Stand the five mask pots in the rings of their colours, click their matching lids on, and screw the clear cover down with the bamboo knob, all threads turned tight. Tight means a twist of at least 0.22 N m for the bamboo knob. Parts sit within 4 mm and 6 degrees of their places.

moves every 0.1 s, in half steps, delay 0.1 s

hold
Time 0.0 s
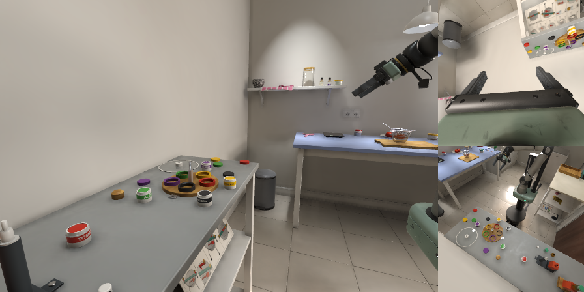C512 R626496449440563550434497425110e647444332

hold
Re484500503
hold
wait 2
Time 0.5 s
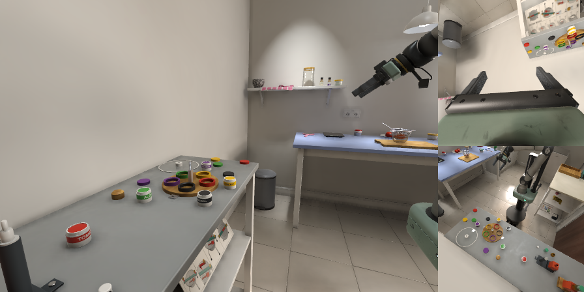C512 R626496449440563550434497425110e645444332

hold
B501500500
B509500500
B521500500
B535500500
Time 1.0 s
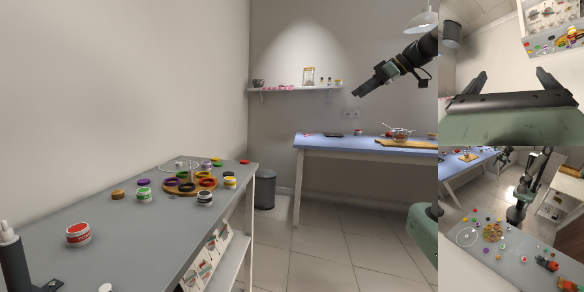C512 R624496450440563550434497425110e641444334

B547500500
B555500500
B559500501
B560500501
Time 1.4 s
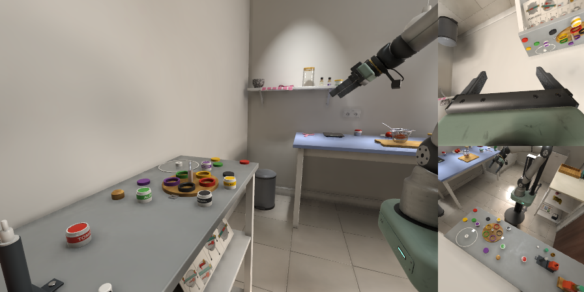C512 R604496458440563550434497425110e619444342

B556500500
B549500500
B539500500
B526500500
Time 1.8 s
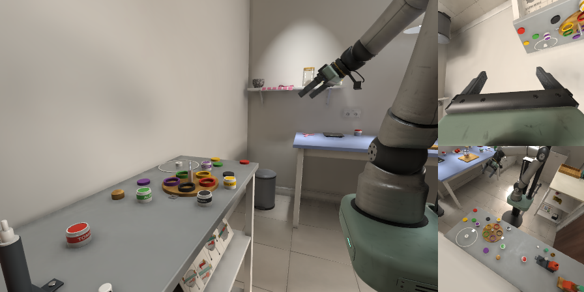C512 R582496467440563550434497425110e599444351

B512500500
hold
hold
hold
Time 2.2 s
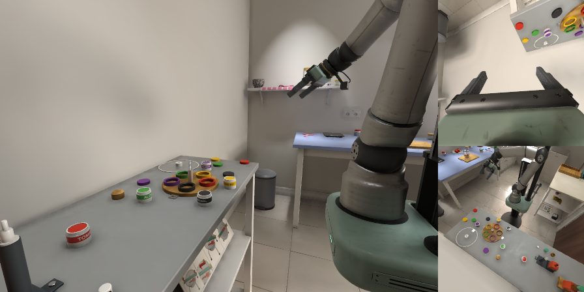C512 R577496469440563550434497425110e596444352

hold
hold
hold
R497500503500498497500
R491498505502494493500
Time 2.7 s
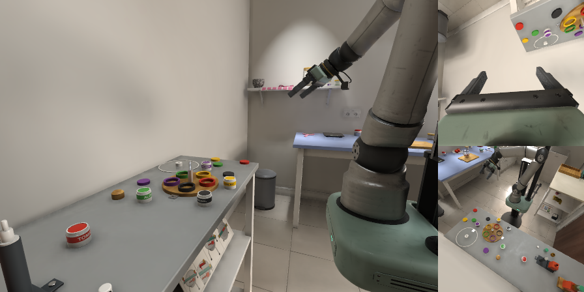C512 R577496469441563550434497425110e596444352

R483494508506490488500
R475492510509486483500
R467488513511482476500e493496511
R457484517515476470500e491496515
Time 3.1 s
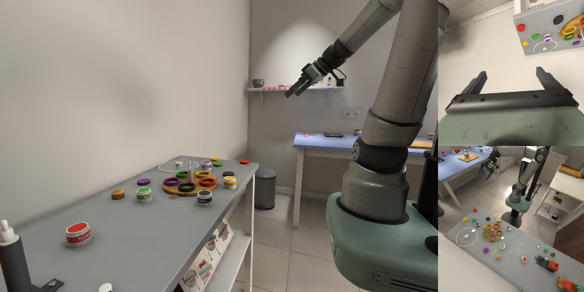C512 R572494471444568548443511418110e596443354

R441480519519470467500e497494518
R429486508518464468500e509494518
R433498490512464477500e522494515
R446508477504468486500e530494512
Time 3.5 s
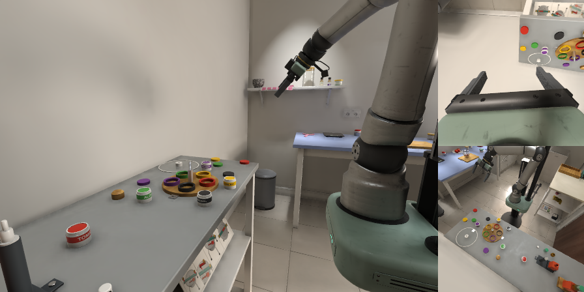C512 R558492473449575543470531410110e598442358

R451514470501470489500e531494513
R450518466501468489500e531494516
R447516463503466488500e531494519
R448518460502464486500e530494525
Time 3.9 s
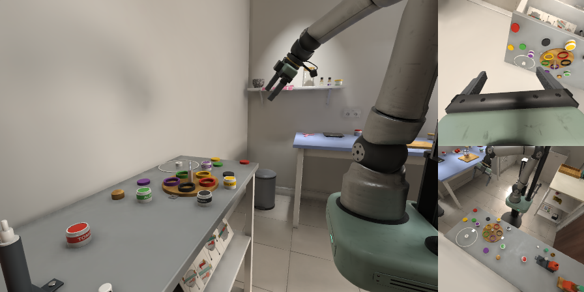C512 R547495465447579531496534406110e605441361

R446520458502464486500e527494527
R447520456504462486500e525494528
R446520451504462486500e521494529
R447520450509458485500e517494530
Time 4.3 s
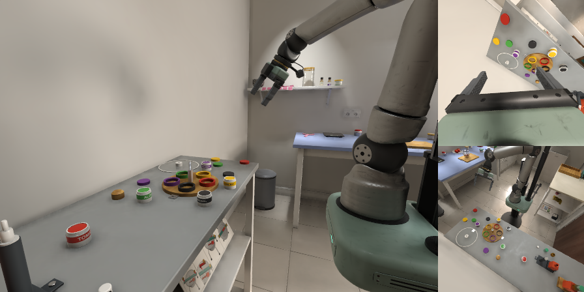C512 R535499456450584518527536411110e610440367

R455524447519446482500e517496525
R465526443535426480500e521500514
R472526443544414478500e523502507
R477522446546412481500e525502508
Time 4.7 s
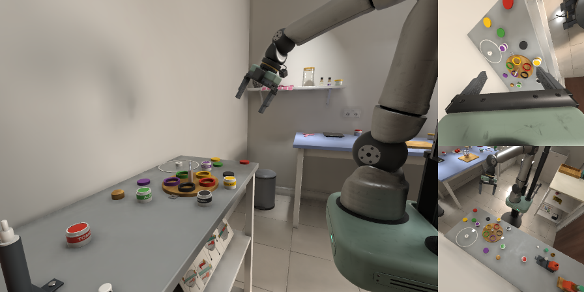C512 R526505443455588514573545448110e614439371

R480522447545412482500e525502508
R482520448543414483500e523502510
R481518451542416485500e520502512
R482516453539420484500e518500513
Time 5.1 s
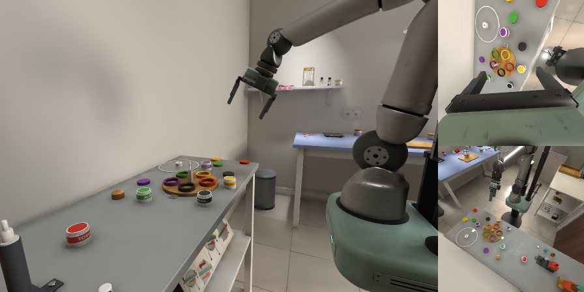C512 R521509432458589515590539520110e620440373

R485514456536426487500e517500515
R487512459532432489500e518502513
R490510462531438491500e516502513
R490510465527446492500e512502511
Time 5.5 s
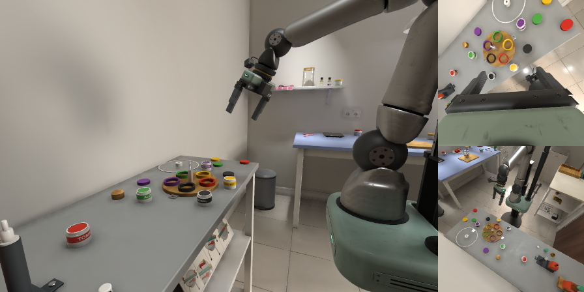C512 R518512423458589516567519571110e623440376

R492508471523452494500e509500511
R494506477519460495500e509500511
R495504481516468495500
R495504484512476496500
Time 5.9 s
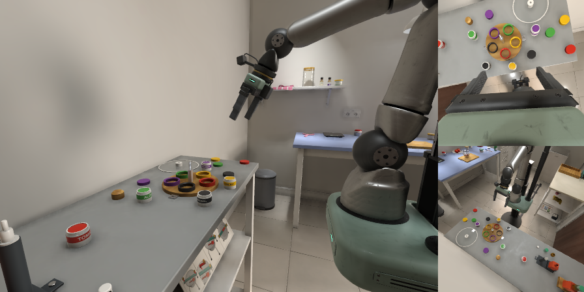C512 R517514417457589516542504591110e625440378

R498504488507484499500
R499502496504492499500
hold
hold
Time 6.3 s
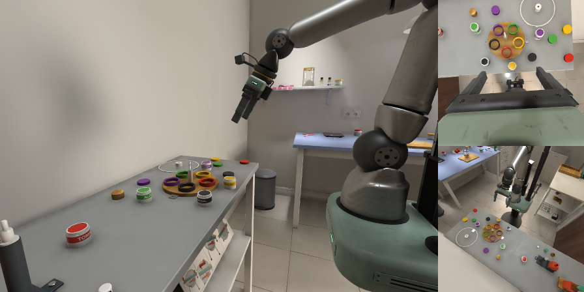C512 R516514416457589516534499594110e625440379

hold
hold
R500506500e503506503
R502518499e503518503
R500530500e502532499
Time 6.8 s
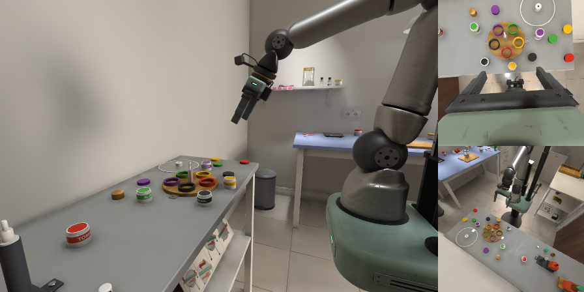C512 R517516415457589516535500594110e626442379

R500542500e499540498
R500552500e498542501
R500550500e498542501
R500544500e500542500
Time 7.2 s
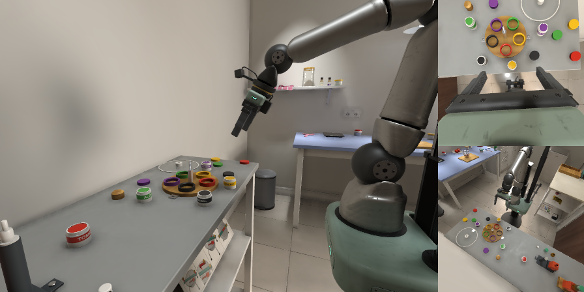C512 R517527415457589516535500594110e625451379

R500540500e500542500
R500542500e500542500
R500540500e502542499
R500542500e500542500
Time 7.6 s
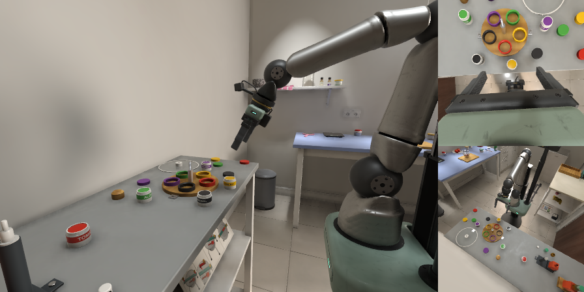C512 R516536415457589516535500594110e625460379

R500542500e500542500
R500540500e502542499
R500536500e503542500
R500526500e504540499
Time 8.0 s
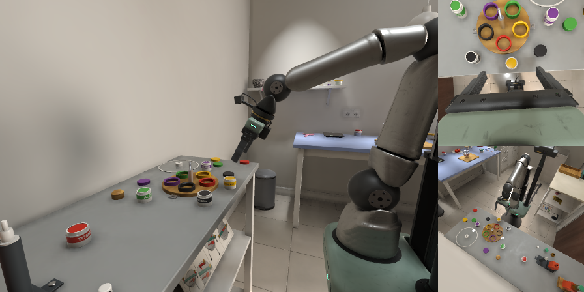C512 R517545415457589516535500594110e625470379

R500512500
hold
hold
hold
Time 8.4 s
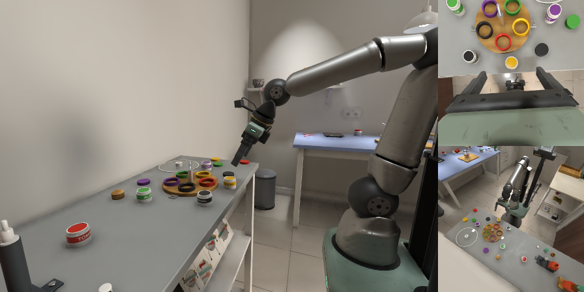C512 R517546415457589516535500594110e626472379

hold
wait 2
Re507502518
Re508502527
Re507500525
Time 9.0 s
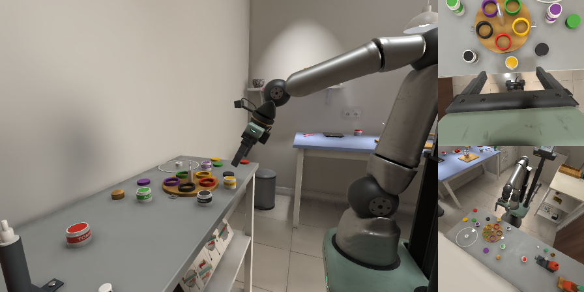C512 R517546415457589516535500594110e627473382

Re508500522
R500496500
R500482500e508502514
R497480503500500500460e505500516
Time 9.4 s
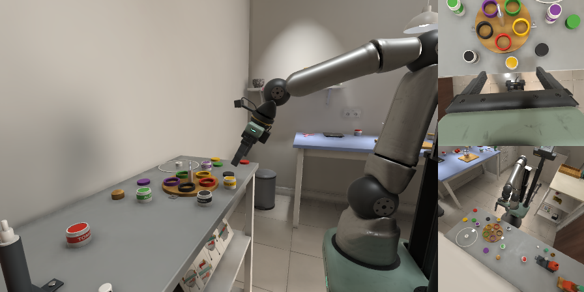C512 R516544415457589516535500594110e628473386

R482506507498500501460
R469536509500500500460
R464554513500500500480
R466554512
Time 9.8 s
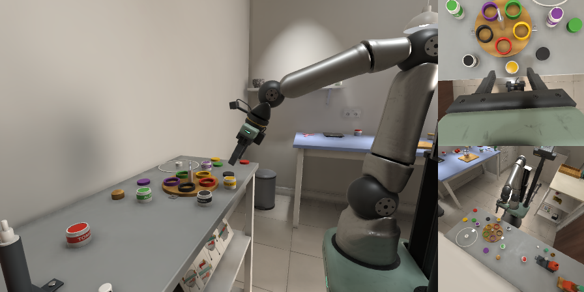C512 R511550418456589516535500594058e620471387

R476542509
R488528504
R496512501
hold
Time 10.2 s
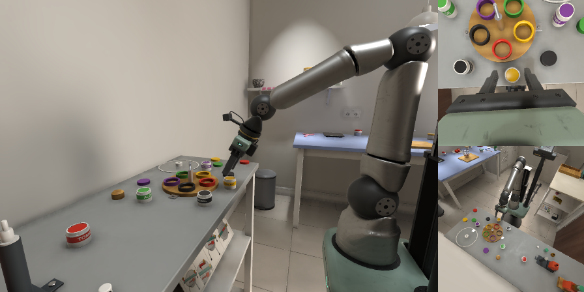C512 R507557419456589516535500594058e614470388

R500500500
hold
R501506502
R503524500
R503540500
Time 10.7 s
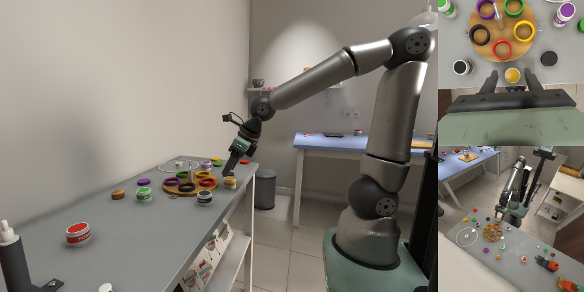C512 R507558419456588516535500594058e613470388

R503542500
R501532502
R500518500
hold
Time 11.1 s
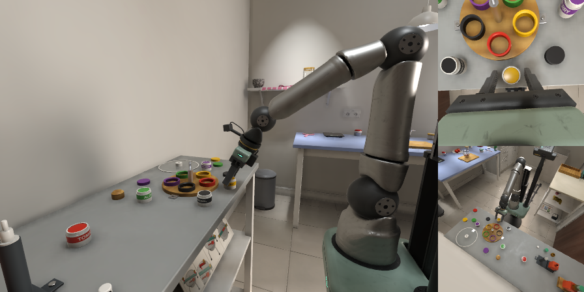C512 R508566419456589516535500594058e609470388

R502500499500498500500
R500500500500498500481
R500500500
hold
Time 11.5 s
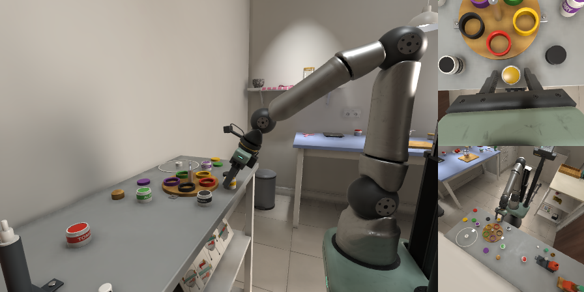C512 R508566419456588516534500594041e610470388

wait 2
R500500500500500500497
hold
R500500500500500500497
hold
R500494500500500500490
R498480501500500500490
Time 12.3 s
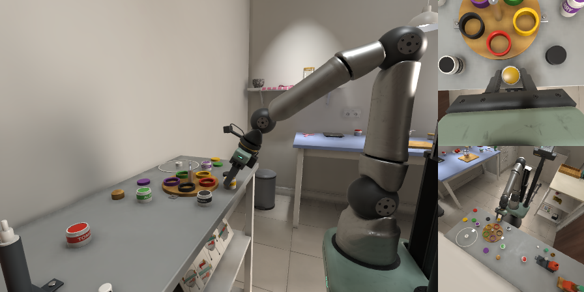C512 R508566419456588515534500594041e610470388

R491466508500502500490
R475458523
R458458537500502500500
R439466549500504500500
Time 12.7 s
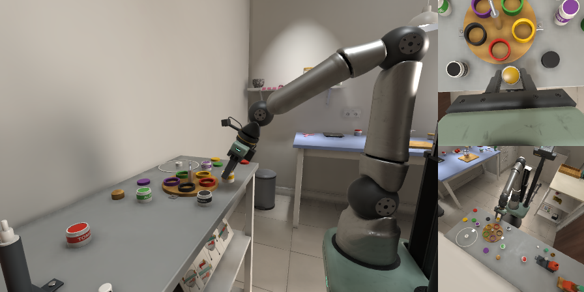C512 R504558422456589516535500594041e607470388

R430476556
R430490556500504500500
R436500548
R453508535501502502500
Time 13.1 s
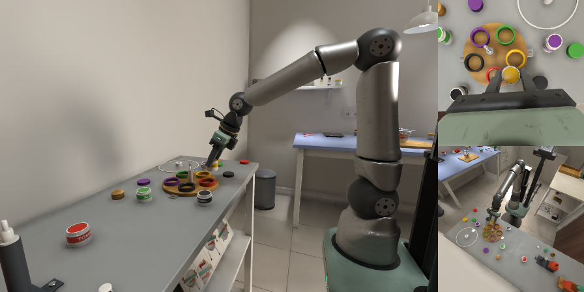C512 R489554434457589517537501593041e590471390

R473510521
R489504509
R497502503
hold
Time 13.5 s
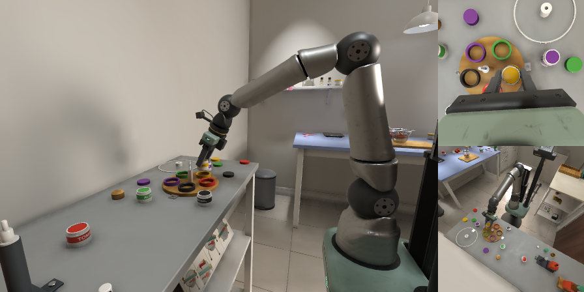C512 R484556438457589517538500593041e585472391

hold
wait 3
R502500499
hold
hold
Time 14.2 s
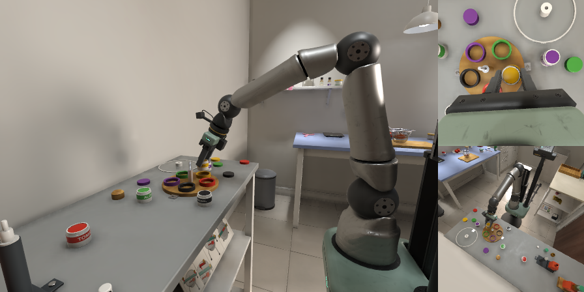C512 R484556438457589517538500593041e586472391

R501516502
R501532502
R498534501
R500528500500500500517
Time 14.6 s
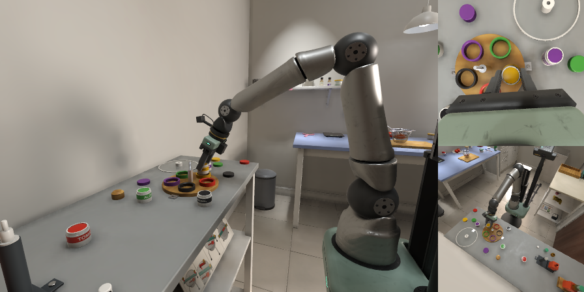C512 R484561438457589517538500593041e583472391

R500516500
hold
hold
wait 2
R500484500
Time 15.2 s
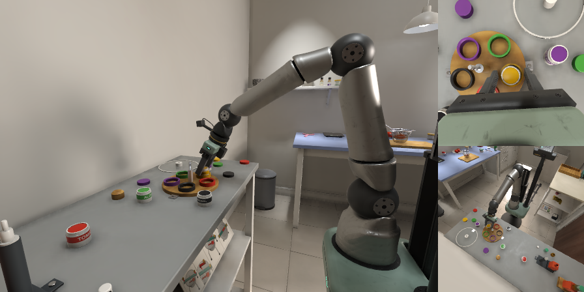C512 R484563438457589517538500593058e583473391

R501468504
R502462522500502500500
R499464544501506502500
R499476570501508504500
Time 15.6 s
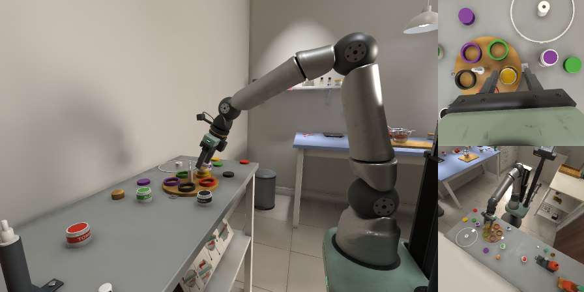C512 R484556443457588519540500592058e584472392

R502490586501508504500
R506500587503510503500
R506504577504508505500
R505508557503506503500
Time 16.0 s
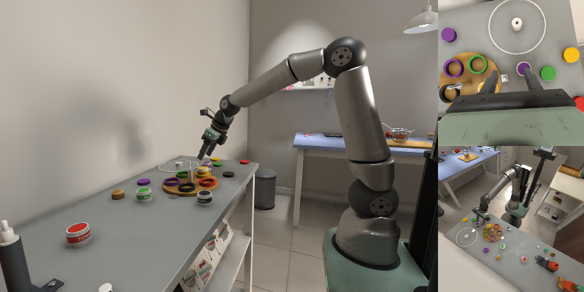C512 R485555461455587523545500589058e579474396

R506510536
R503506516
hold
hold
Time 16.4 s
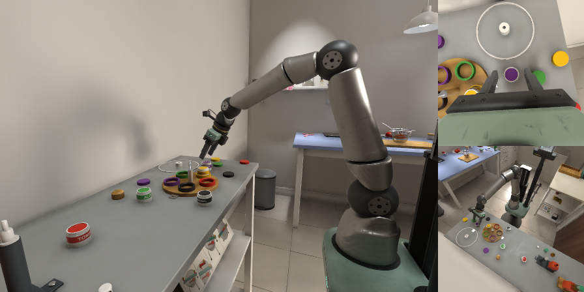C512 R486556466455586524547500588058e577475398

R500500500
R500504500
R500522500
R500540500
R500544500
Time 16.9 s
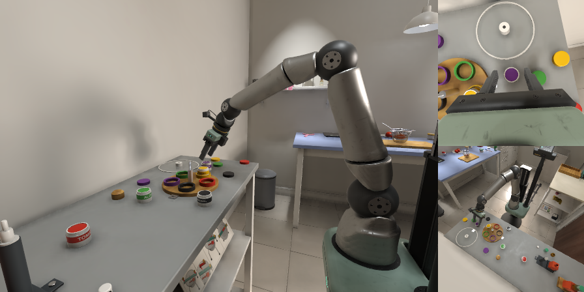C512 R486559466455586524547500588058e576475398

R500536500
R500520500
hold
R500500500
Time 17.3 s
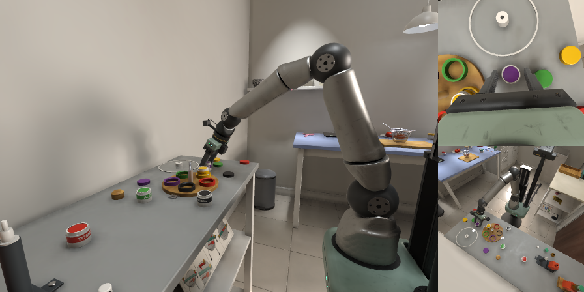C512 R486566466455586524547500588058e574476399

R500500500500500500481
hold
hold
hold
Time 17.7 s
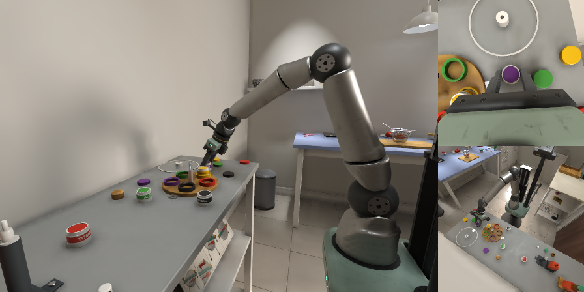C512 R486566466455586524547500588041e574476399

R500500500500500500497
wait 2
R499484498498500501490
R495470494498500501490
R483466475500498500490
R468470457502496499500
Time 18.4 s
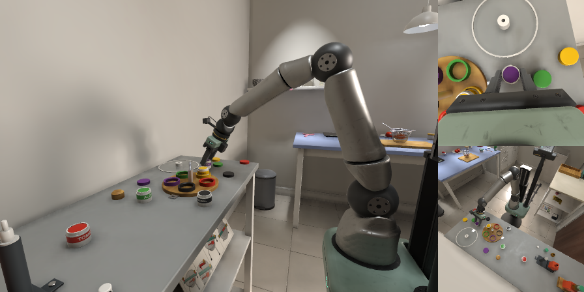C512 R485562465455586523547501589041e576475398

R454472439500494500500
R445476428500492500500
R445480421500490500500
R445486418500488500500e486504476
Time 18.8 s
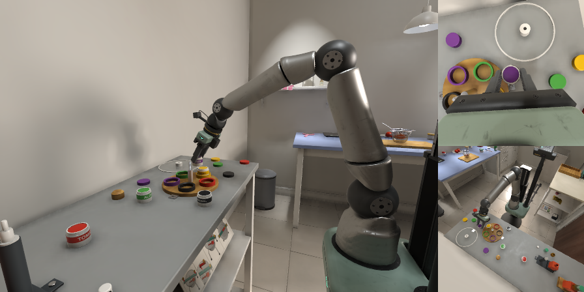C512 R474556451454586521542500591041e574475394

R449488418500488500500e484504474
R454492414500490500500
R461496419498492501500
R466502425498492501500
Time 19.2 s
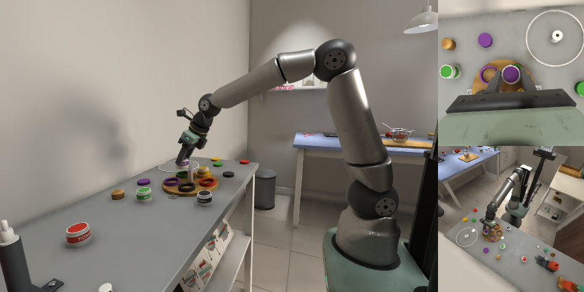C512 R464554432453586517534500594041e571476389

R476508445
R485510466500496500500
R493508485500498500500
R499502496
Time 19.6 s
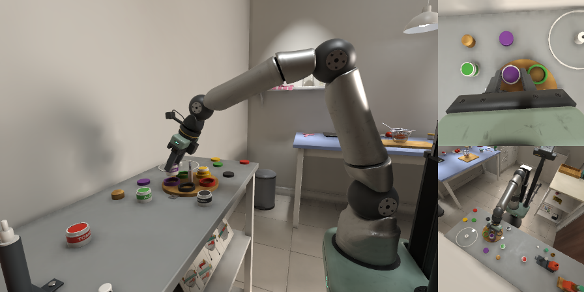C512 R459555422452586515531500595041e569477387

hold
hold
R501518502
R501534502
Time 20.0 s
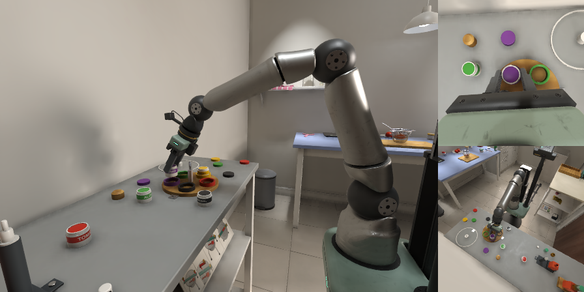C512 R459556422452586515531500595041e569477387

R498536501
R500528500500500500517
R500514500
hold
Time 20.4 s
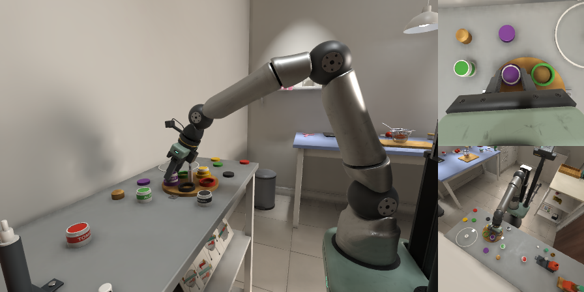C512 R459563422452586515531500595058e567478387

hold
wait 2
R500484500
R499468496
R488464479500496500500
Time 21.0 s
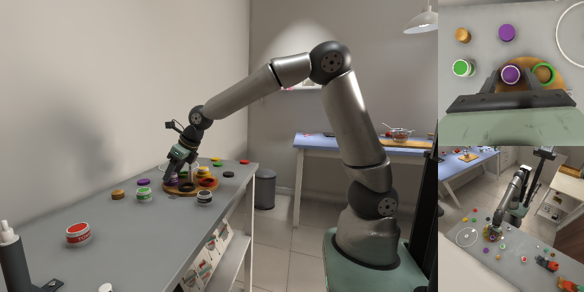C512 R459560422452586515531500595058e568477387

R473470457500492500500
R462482436501488502500
R453492422501486502500
R455500421501486502500
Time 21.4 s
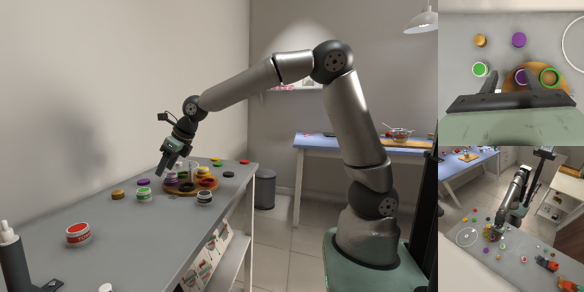C512 R452555411450586512524500597058e565479384

R461504429500486503500
R472504446500490503500
R481508467
R492504483500498500500
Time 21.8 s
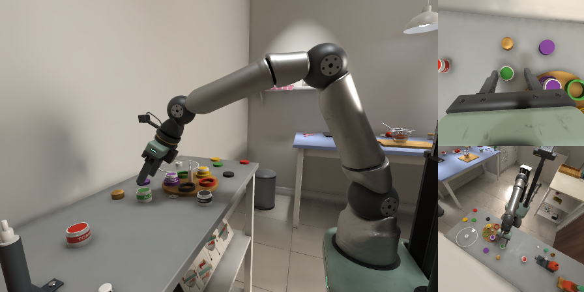C512 R445556397449585509516500599058e561481381

hold
hold
hold
R500522500
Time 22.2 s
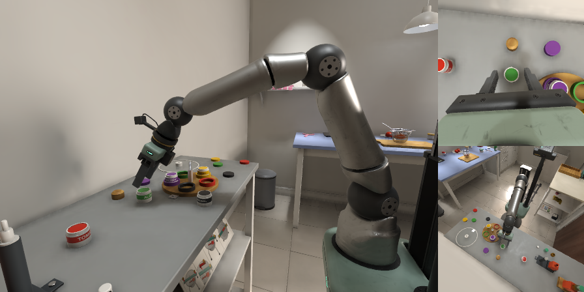C512 R444556396449585508515500599058e561481381

R498544501
R498548501
R500534500
R502518499
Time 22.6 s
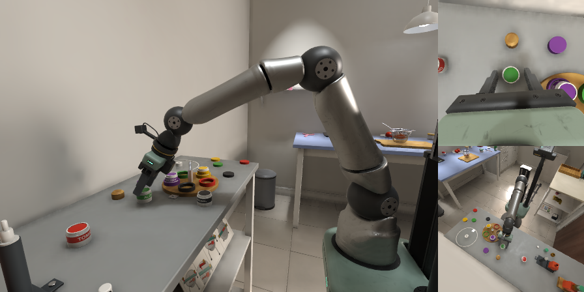C512 R444564396449585508515500599058e558482381

hold
R500500500
R500500500500500500481
hold
